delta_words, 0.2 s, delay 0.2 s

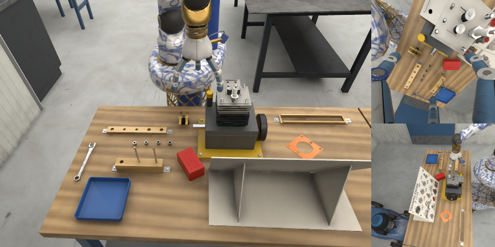R 18 445 644, 0 100 0, -5 0 -100, 140, tips 0 -78 146, 67 39 146, -67 39 146. Base. Camera 1450, -3 70 71, 100 4 0

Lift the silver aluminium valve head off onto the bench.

R right 29 up 30 away 5 tipaway 0 open 1t500501500i500500500m500500500 B500500500
